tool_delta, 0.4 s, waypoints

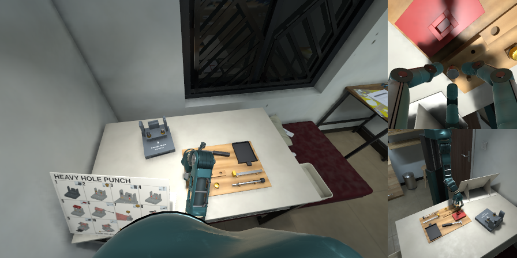R -5 702 314, 0 100 0, 49 0 -87, 34, tips 0 -25 153, 22 13 152, -22 13 153. Base. Head -26 50. Camera 775, 0 77 64, 100 0 0

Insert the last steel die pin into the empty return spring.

R500500509500500500498t500503500i498499500m503499500 B500500500
